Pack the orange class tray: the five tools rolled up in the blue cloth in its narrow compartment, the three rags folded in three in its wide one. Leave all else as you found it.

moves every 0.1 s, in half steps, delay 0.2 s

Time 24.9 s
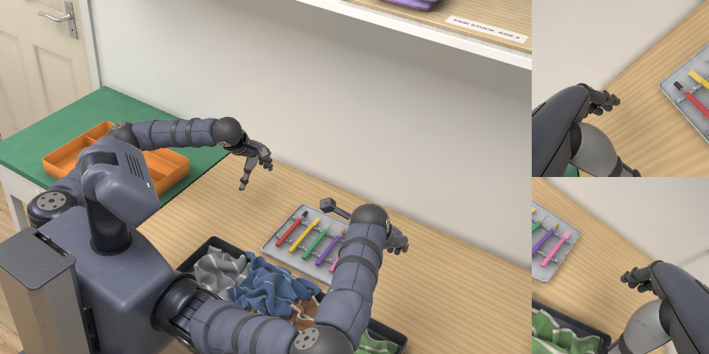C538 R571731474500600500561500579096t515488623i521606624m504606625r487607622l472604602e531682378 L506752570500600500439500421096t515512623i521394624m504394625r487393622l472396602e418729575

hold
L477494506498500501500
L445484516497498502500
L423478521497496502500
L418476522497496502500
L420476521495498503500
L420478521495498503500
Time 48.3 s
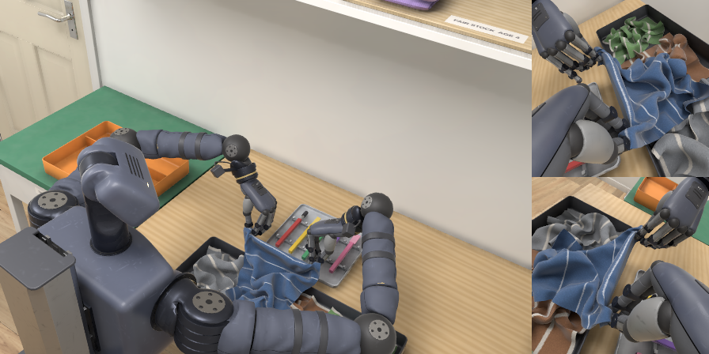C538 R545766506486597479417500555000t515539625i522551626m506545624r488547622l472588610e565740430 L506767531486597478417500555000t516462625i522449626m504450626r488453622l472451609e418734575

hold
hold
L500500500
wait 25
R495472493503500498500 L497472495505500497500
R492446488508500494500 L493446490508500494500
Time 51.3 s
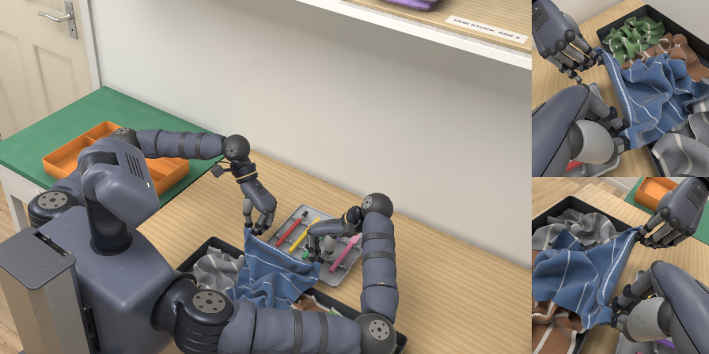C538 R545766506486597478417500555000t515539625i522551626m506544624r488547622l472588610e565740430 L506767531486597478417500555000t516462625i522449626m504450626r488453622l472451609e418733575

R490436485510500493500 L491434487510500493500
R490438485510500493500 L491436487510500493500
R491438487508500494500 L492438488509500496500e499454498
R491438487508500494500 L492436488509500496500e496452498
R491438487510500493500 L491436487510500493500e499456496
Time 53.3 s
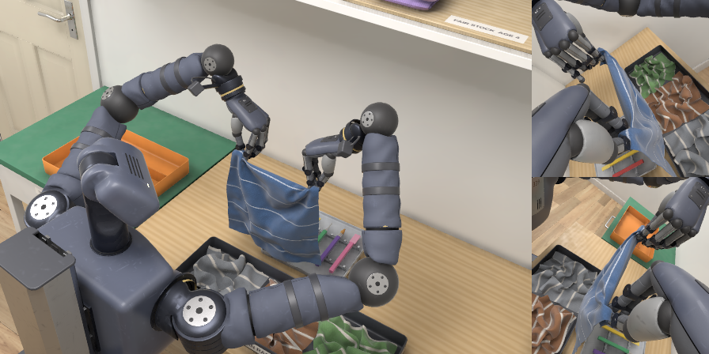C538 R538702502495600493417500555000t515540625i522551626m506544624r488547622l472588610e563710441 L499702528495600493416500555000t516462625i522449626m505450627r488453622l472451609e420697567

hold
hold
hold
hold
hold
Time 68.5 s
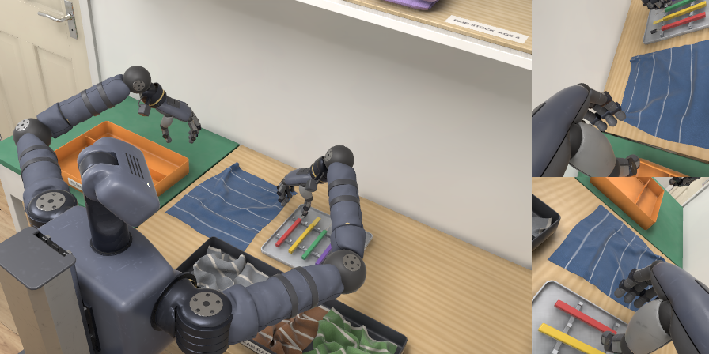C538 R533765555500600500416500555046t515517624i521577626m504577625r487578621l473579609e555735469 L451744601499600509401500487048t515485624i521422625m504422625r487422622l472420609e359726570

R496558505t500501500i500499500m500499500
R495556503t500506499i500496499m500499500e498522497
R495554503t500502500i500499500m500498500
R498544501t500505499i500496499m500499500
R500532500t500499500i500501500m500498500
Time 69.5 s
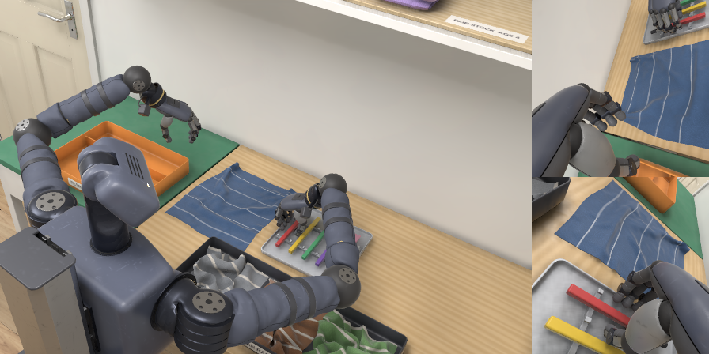C538 R532788556500600500417500556031t515524624i521569625m504570625r487571621l473572609e553746468 L451744601499600509401500487048t515485624i521422625m504422625r487422622l472420609e359726571

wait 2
Rt500505500i500497501m500497501r500496500l500496500
Rt500506500i500496501m500496501r500495500l500495500
Ri500495500m500495500l500495500
R500500500t500505500i500493500m500494500r500495500l500495500
Rt500504500i500493500m500494500r500495500l500495500
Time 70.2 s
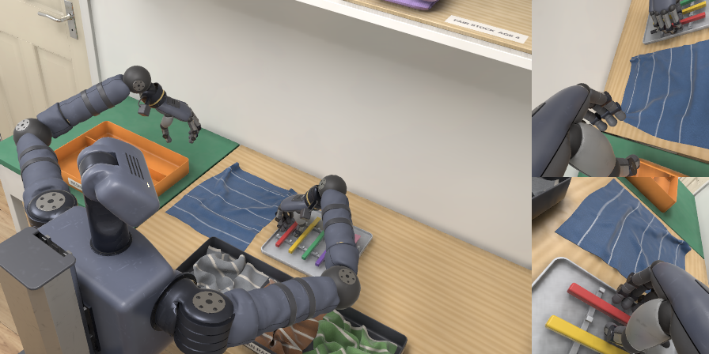C538 R532789556500600500417500556024t515528625i521567626m504567626r487567621l472569609e553747468 L451744601499600509401500487048t515485624i521422625m504422625r487422622l472420609e359726570

Rt500504500i500494500m500495500r500495500l500495500
Rt500505500i500493500m500494500r500495500l500495500
Rt500505500i500493500m500494500r500495500l500495500
Rt500503500m500494500r500495500l500495500
Rt500507498i500494498m500498499r500492500l500492500
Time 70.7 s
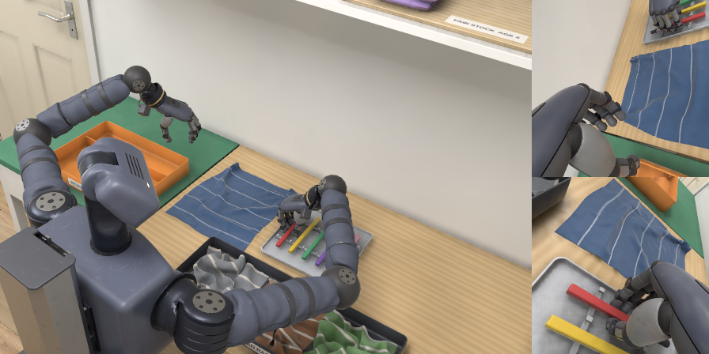C538 R532789557500600500417500556010t515533625i521558626m504559626r487560622l472561609e553747468 L451744601499600509401500487048t515485624i521422625m504422625r487422622l472420609e359726570

Rt502520492i499489495m500496497r500492500
Rt503532486i499484493m500494496r501496499
Rt503534483i498481491m501493496r501495498
Rt502533485i498479491r501495498
Rt502532485r501495498
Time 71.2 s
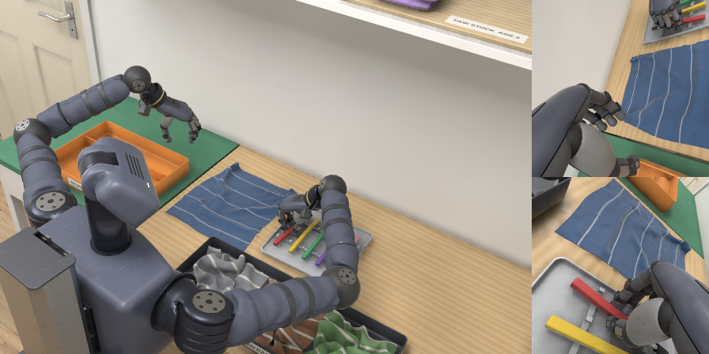C538 R532789557500600500417500556006t517535624i522557626m504556625r487554622l472553609e553747468 L451744601499600509401500487048t515485624i521422625m504422625r487422622l472420609e359726570

Rt502530486i502476490m500493497
hold
R500496500
R500476500
R500456500
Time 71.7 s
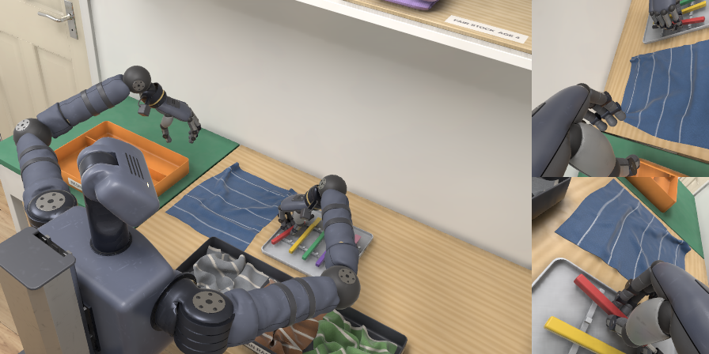C538 R532789557500600500417500556005t517536624i520558627m504556625r488553622l472552609e553747468 L451744601499600509401500487048t515485624i521422625m504422625r487422622l472420609e359726570

R499446498t500531485
R499448498
R500466500
hold
hold
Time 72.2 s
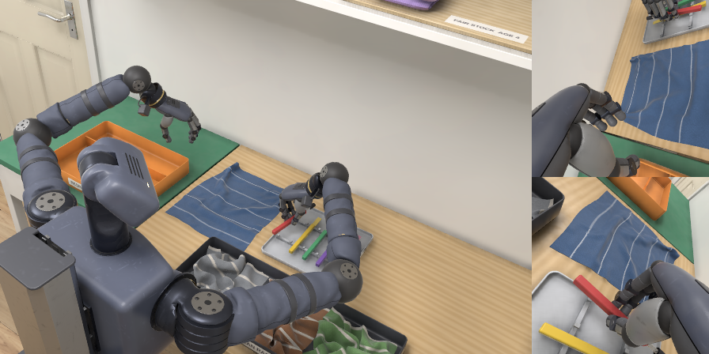C538 R532777556500600500417500556005t517536624i520558627m504556625r488553622l472552609e554742468 L451744601499600509401500487048t515485624i521422625m504422625r487422622l472420609e359726571

hold
R480502506500514500500t499530486e504496495
R461504514500528500500e506494491
R454504517500534500500
R455504516500534500500
R455504516500534500500
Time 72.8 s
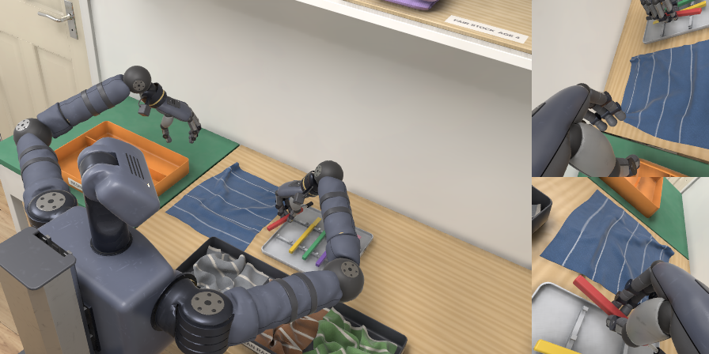C538 R528777558500600500423500564006t517536624i520558627m504556625r488553622l472552609e554741468 L451744601499600509401500487048t515485624i521422625m504422625r487422622l472420609e359726571

R456504518500534500500
R454502517500532500500
R454502517500532500500
R454504517503532501500
R454504517503534501500
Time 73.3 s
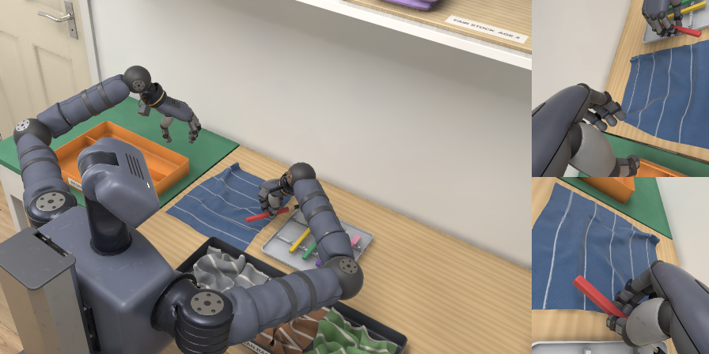C538 R516778563500600499447501585006t517536624i520558627m504556625r488553622l472552609e554740469 L451744601499600509401500487048t515485624i521422625m504422625r487422622l472420609e359726571

R454504517500534500500
R454502517500532500500t498530486m501494498
R454502517500532500500e478488532
R455504516500534500500e475490534
R455504516501534502500e472492536
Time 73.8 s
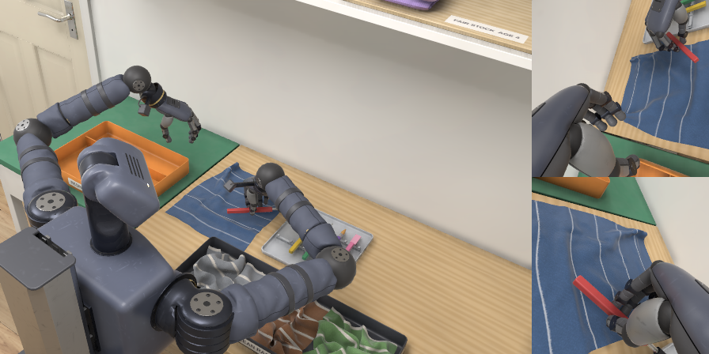C538 R503779568500600500475500597006t516536624i520558627m504556625r488553622l472552609e550738475 L451744601499600509401500487048t515485624i521422625m504422625r487422622l472420609e359726571

R454504517500534500500e465496541
R454502517500534500500
R454504517500532500500
R455504516500532500500
R455504516500534500500
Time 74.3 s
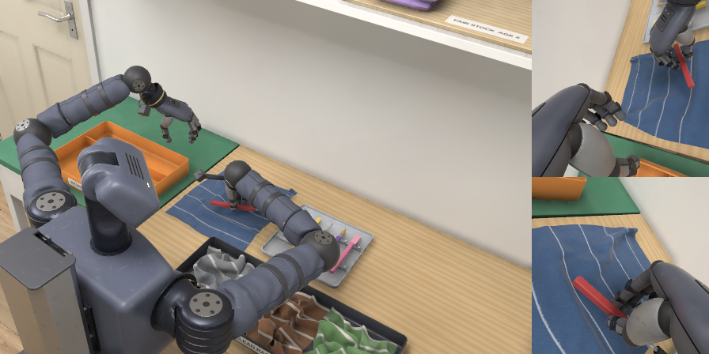C538 R491780572500600500506500600006t516536624i520558627m505556626r488554622l472552609e541736486 L451744601499600509401500487048t515485624i521422625m504422625r487422622l472420609e359726571

R454504517500534500500
R458506517500530500500
R474520511500518500500
R492532503
R502538499e499516498
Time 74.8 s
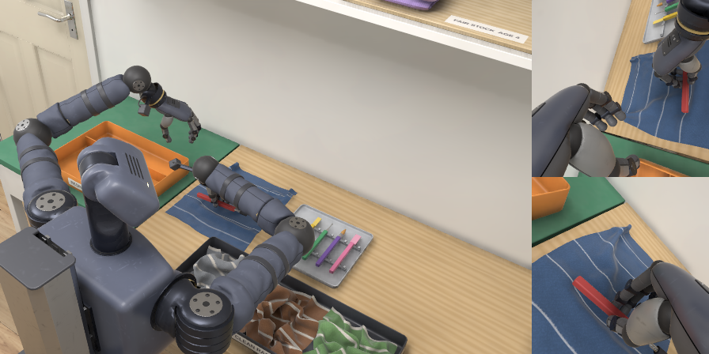C538 R478782577500600500536500593006t516536624i520558627m505556626r488554622l472552609e528737497 L451744601499600509401500487048t515485624i521422625m504422625r487422622l472420609e359726571

R502536499t497529486i499476489m500494497r501495497e501514497
R500522500e498506501
Rt503532485i499477491m500491496r501495498l500498500
hold
Rm500491496r500495498
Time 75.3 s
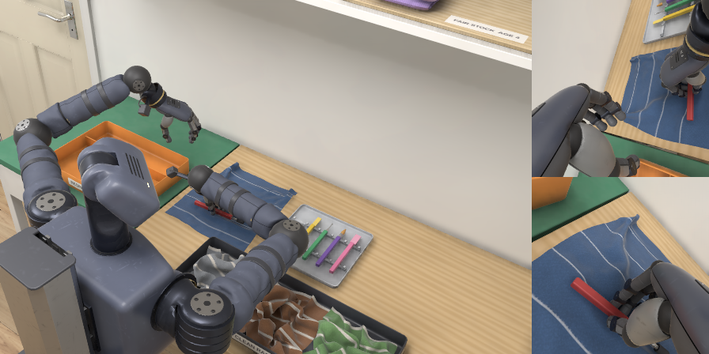C538 R477790577500600500538500592006t515535624i522557626m504556625r488555622l472552609e526741497 L451744601499600509401500487048t515485624i521422625m504422625r487422622l472420609e359726571

R501500497
hold
Rt501529487i501478491m501493496r500499499l500501500
Rt499514494i502490496m501500498r500504500l499507501
Rt498497500i504502498m500507500r499512501l500514501
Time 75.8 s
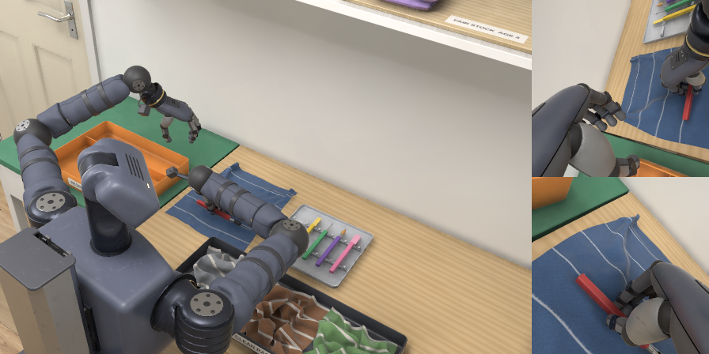C538 R477790577500600500538500592005t517537624i518559627m503555625r487552621l472550609e526740497 L451744601499600509401500487048t515485624i521422625m504422625r487422622l472420609e359726571

Rt498490501i505505499m500510501r500511501l500516500
Rt498489500i502509499m500509500r500510500l501510499
Rt499491500i501507499l501506499
Rt500497500i501503500m500502500
Ri500499500
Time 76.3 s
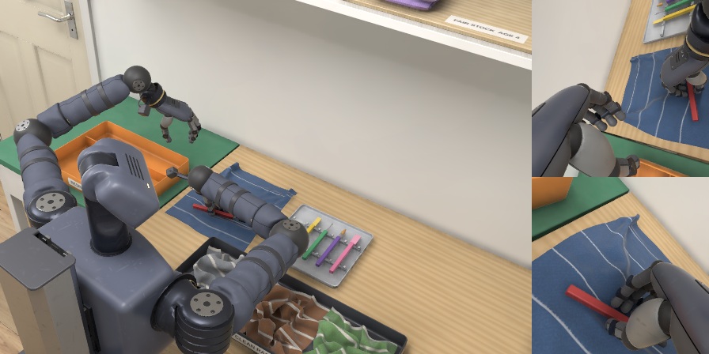C538 R477790577500600500538500592019t515530624i521563626m504564625r487563621l472566609e526740497 L451744601499600509401500487048t515485624i521422625m504422625r487422622l472420609e359726571

Rt500502500m500499500
hold
Rt500501500
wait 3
R500480500t500496500i500504500m500504500r500505500l500504500
R500462500
R500454500
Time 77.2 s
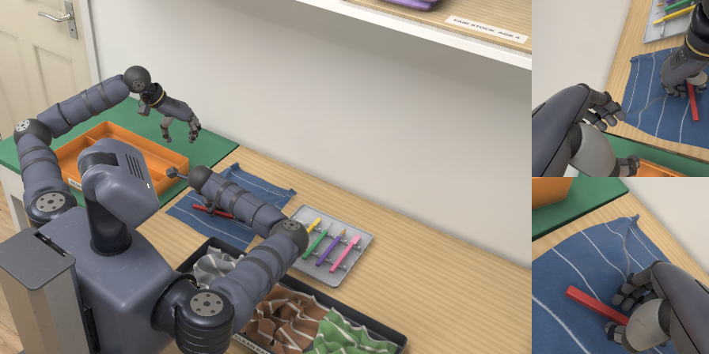C538 R477790577500600500538500592023t515528624i521566625m504566625r487566621l473568609e526740497 L451744601499600509401500487048t515485624i521422625m504422625r487422622l472420609e359726571

R503458498500498500500
R522474490500486500500
R544492482500474500500
R555500477500468500500
R555500477500468500500e558500450
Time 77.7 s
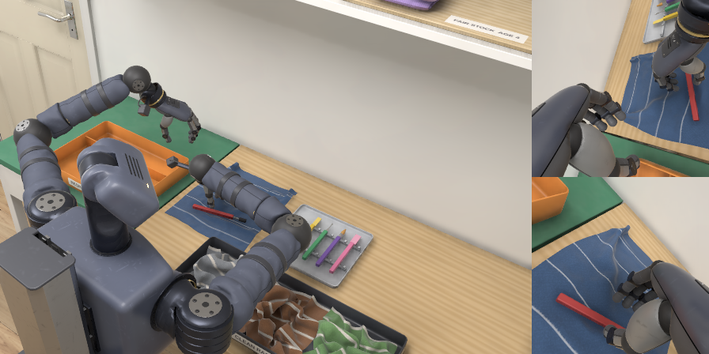C538 R479781577500600500534500594031t515524624i521570625m504570625r487571621l473572609e529736496 L451744601499600509401500487048t515485624i521422625m504422625r487422622l472420609e359726571

R552500477500468500500e552498452
R552500477500466500500e548500453
R553500478500466500500
R554498480498468501500
R552500477498468501500
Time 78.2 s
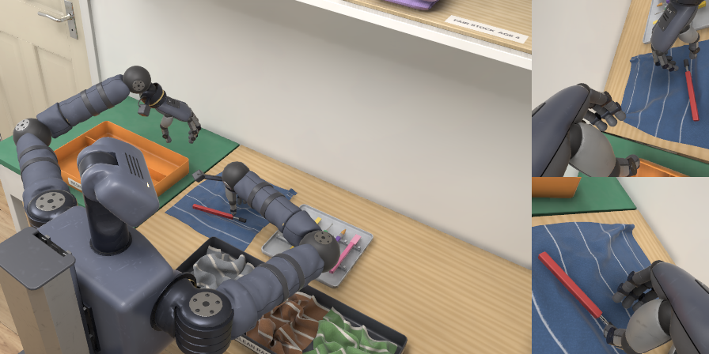C538 R493781570500600500504500600031t515524624i521570626m504570625r487571621l472572609e544737483 L451745601499600509401500487048t515485624i521422625m504422625r487422622l472420609e359726571

R552500477500468500500
R553500478500468500500
R555500477500466500500
R553500478500466500500
R553500478500468500500e516502470
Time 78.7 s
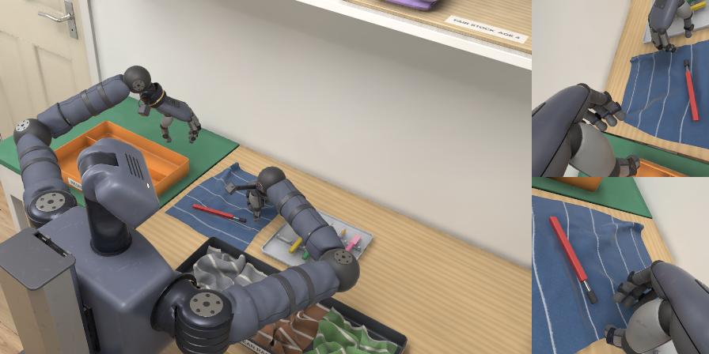C538 R508781565500600500474500597031t515524624i521570626m504570625r487571621l472572609e553738471 L451744601499600509401500487048t515485624i521422625m504422625r487422622l472420609e359726571

R552500477500468500500
R552500477500466500500
R553502478500466500500
R556500479499466498500
R553500478499466498500
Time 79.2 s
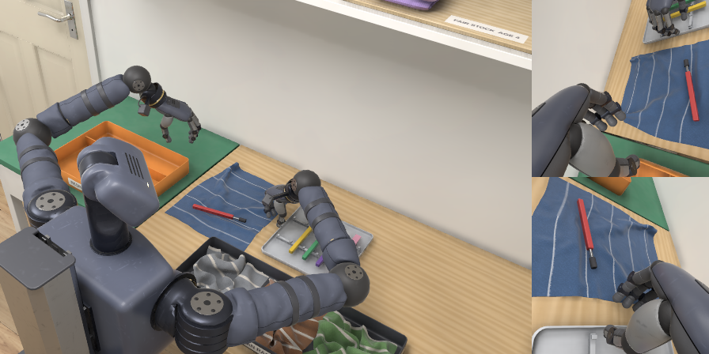C538 R522781558500600500445500584031t515524624i521570626m504570625r487571621l472572609e557740463 L451744601499600509401500487048t515485624i521422625m504422625r487422622l472420609e359726570

R550500478500466500500
R552500477500468500500
R549500479500470500500
R530500487500480500500
R509500496
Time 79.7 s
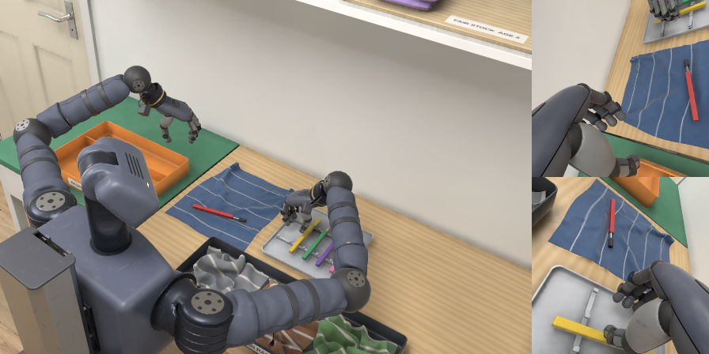C538 R537781552500600500422500563031t515524624i521570626m504570625r487571621l472572609e557742462 L451744601499600509401500487048t515485624i521422625m504422625r487422622l472420609e359726570

hold
hold
hold
Rt500496501i500506501m500502501r500499500
Rt500485502i501517502m501511502r501488495l501494499
Rt500473501i502525501m501524502r502472475l504480490
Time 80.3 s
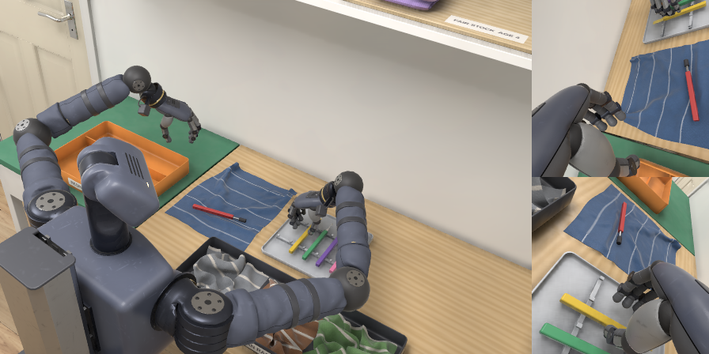C538 R541781551500600500417500556031t515524624i521570626m504570625r487571621l472572609e557742463 L451744601499600509401500487048t515485624i521422625m504422625r487422622l472420609e359726570

Rt500469498i503529498m502528501r503470455l507466469
Rt500477497i502520497m502526498r502482456l506473458
Ri501511497r501496470l501489464
Rr500500490l500499482
Rl500501492
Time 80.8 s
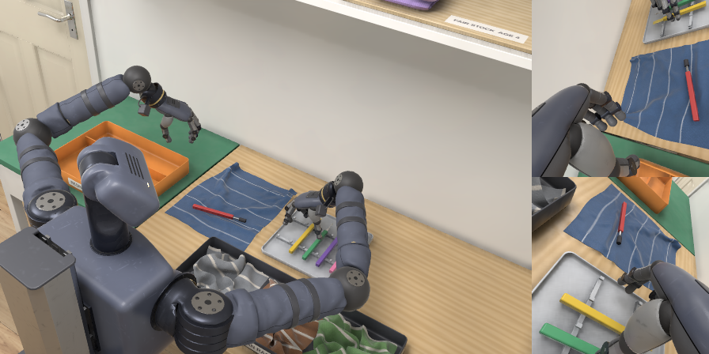C538 R541781551500600500417500556094t515492624i524603625m506599627r490539579l479539581e557742463 L451744601499600509401500487048t515485624i521422625m504422625r487422622l472420609e359726570

Rt500504501i500497500m500496500r500501497 L502504499500498500500t500504501i500496500m500496500r500495500l500495500
Rt500512501i500490500m500488500r500501497 L507520493501486497500t500507501i500493500m500492500r500492500l500492500
Rt500516501m500488500 L514540485499474496500m500493500
Rt500513500m500488500 L518548480500468493500t500504500
Rt500512500i500493499m500488500 L520550479500468493500
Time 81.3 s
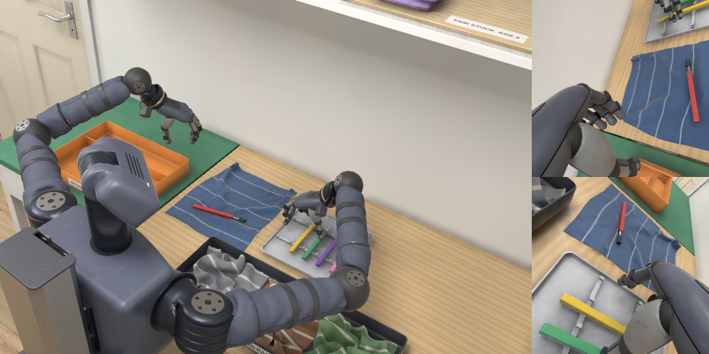C538 R541781551500600500417500556092t515492624i523598627m506602625r490540567l479539560e557742463 L452746600499600509402501483055t515488625i521419625m504419625r487418622l472415609e358726570

Rt500513500i500490500m500488500 L518550480501468494500
Rt500514500i500489500m500488500 L518548480501468494500
Rt500512500i500489500m500488500 L518548480500468493500
Rt500510500i500489500m500488500 L520548479500468493500
Rt500501500i500498500m500499500l500500499 L520550479500468493500
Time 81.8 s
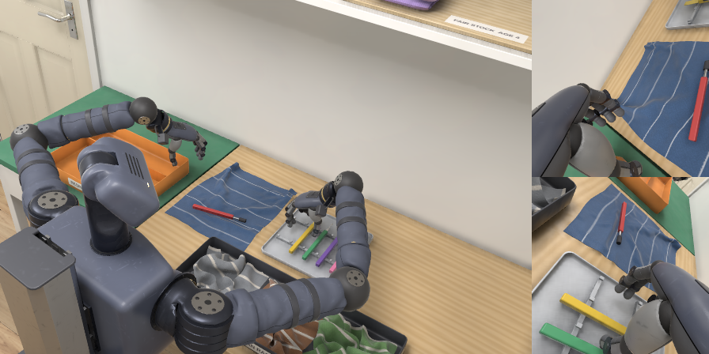C538 R541781551500600500417500556054t515514624i523583626m506582625r490540566l479539560e557742463 L457760595502600509411506454062t515492625i521415625m504415625r487414622l472412609e356730569

Rt501511498i500493499m500494499r500501498l500501498 L520550479500468493500
Rt500499500i500498500m500499500r500501500l500500499 L519548482498468494500e527516511
Rt501510498i500492499m500492498r500500499l500500499 L519548482498468494500e535516512
Rt500498501i500498500m500498500r500500501l500500501e502494499 L518548480501468494500
R500500500t500506499i500497499m500497499r500500499l501500500 L518546480501470494500
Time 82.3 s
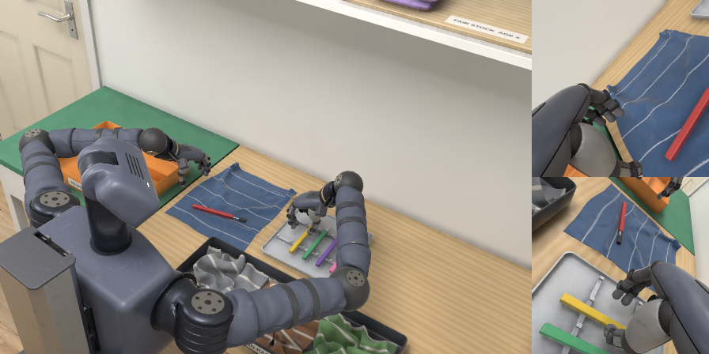C538 R541781551500600500417500556031t515526624i523572625m506572625r490541565l479539559e557742463 L462773590506599510429511430062t515492625i521415625m504415625r487414622l472412609e361735571

R500510500t499496501i500501500m500501501r500500501l500500501 L511538488499482496500
R500522500m500501501 L504530495
R500526500 L500524500
R500524500 L498522501
R499524498 L500522500
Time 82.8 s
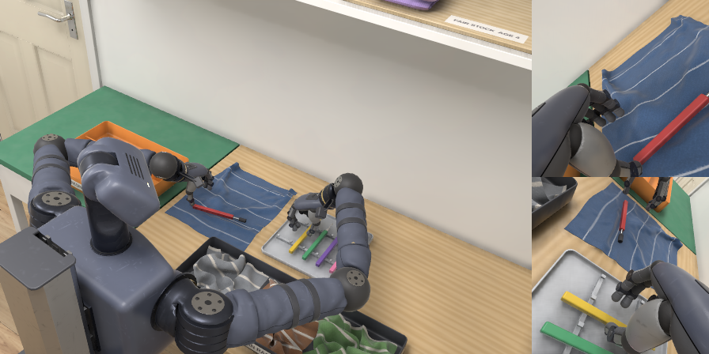C538 R541783551500600500417500556029t515526624i523569625m506569625r490540566l479539559e557742462 L466784586508599511445514417062t515492625i521415625m504415625r487414622l472412609e368741573

R499524498 L500520500
R500514500 L500514500
hold
hold
hold
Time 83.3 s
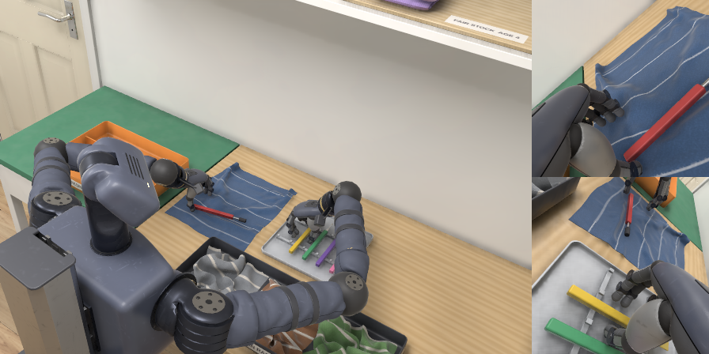C538 R541789551500600500417500556031t515524624i523570625m506570625r490540566l478539560e557745462 L466790586507599511445513417062t515492625i521415625m504415625r487414622l472412609e368743573

hold
Rt500504500i500497500m500496500 L503500505
Rt500505500m500495500 L508500512
Ri500496500m500495500 L509498513
Rt500504500i500496500m500495500 L509498513
Rt500504500m500495500 L509500513
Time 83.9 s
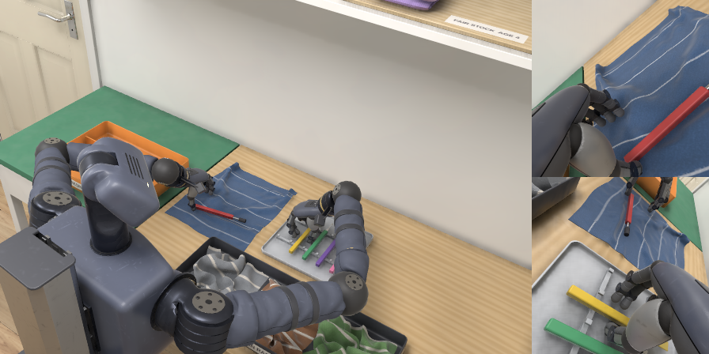C538 R541789551500600500417500556024t515528624i523567625m506566625r490540566l478539560e557745462 L467790588507599511445513417062t515492625i521415625m504415625r487414622l472412609e369743573

Rt500504500i500496500m500495500 L509500513
Rt500504500i500496500m500495500 L509500513
Rt500504500m500495500 L508500512
Rt500504500i500496500m500495500 L505500507
Rt500499500i500496501m500499500
